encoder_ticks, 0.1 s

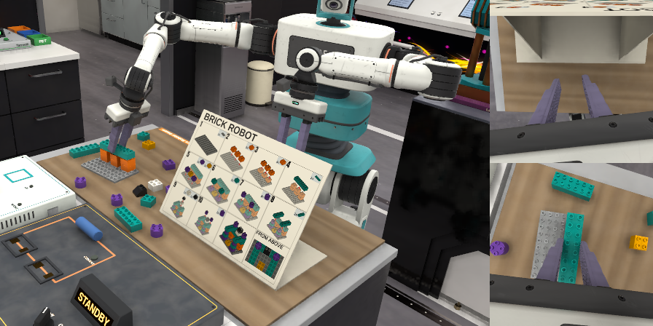R joints 99 58 -116 86 -103 86 126, 483 -488 80, -5 -40 -92, -99 11 0, 31. L joints 101 28 -92 108 -91 87 75, 450 71 188, 21 -2 -98, -9 -100 0, 41. Torso joints 398. Base. Camera 1528 542 748, -79 -43 -44, -51 86 6
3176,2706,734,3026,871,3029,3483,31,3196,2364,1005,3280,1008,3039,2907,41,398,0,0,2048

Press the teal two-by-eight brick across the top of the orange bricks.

3172,2700,709,3010,882,2998,3478,15,3197,2357,1005,3270,1011,3040,2903,41,396,0,0,2048
